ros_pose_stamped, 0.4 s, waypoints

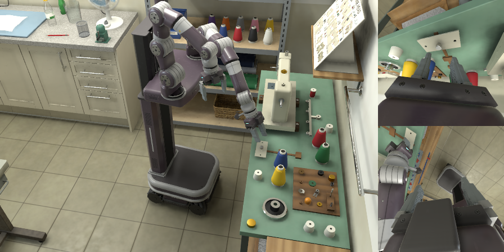R 298 -250 331, 13 -3 -99, -70 -71 -7, 94. L 532 -211 82, 47 -20 -86, 39 92 0, 47. Base. Camera 718 -1611 1418, -28 69 -67, 94 34 -4
right_pose: {position: {x: 0.2984, y: -0.2497, z: 0.3311}, orientation: {x: -0.923, y: 0.379, z: -0.067, w: 0.011}}
right_gripper: {position: 0.0940}
left_pose: {position: {x: 0.5318, y: -0.2108, z: 0.0820}, orientation: {x: 0.194, y: 0.944, z: -0.051, w: 0.260}}
left_gripper: {position: 0.0466}
base: {forward: 0.0000, left: 0.0000, turn_left: 0.000}

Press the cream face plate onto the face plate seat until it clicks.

right_pose: {position: {x: 0.2983, y: -0.2495, z: 0.3310}, orientation: {x: -0.923, y: 0.378, z: -0.068, w: 0.011}}
left_pose: {position: {x: 0.5360, y: -0.2229, z: 0.0774}, orientation: {x: 0.202, y: 0.937, z: -0.056, w: 0.278}}
base: {forward: 0.0002, left: -0.0002, turn_left: -0.001}
